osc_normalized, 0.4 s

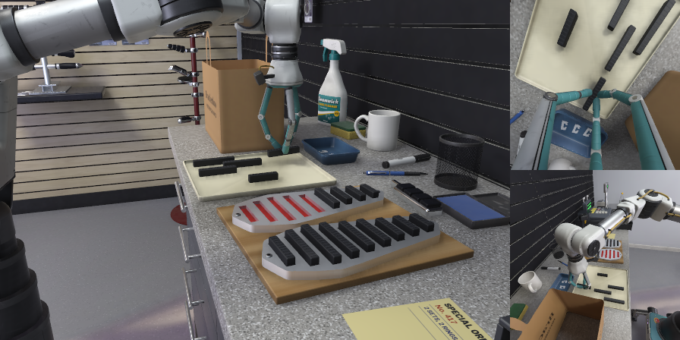R 635 119 42, 0 0 -100, -13 99 0, 9, tips 0 -13 200, 6 7 199, -6 7 198. Base. Camera 433 -833 323, 13 94 -33, 99 -14 -1

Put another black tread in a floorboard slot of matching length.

[-0.016, -0.413, 0.080, -0.009, -0.002, -0.542, 1.00, 0.000, -0.042, 0.015, 0.036, 0.028, 0.008, -0.038, 0.030, 0.016, 0.000, 0.000, 0.000]
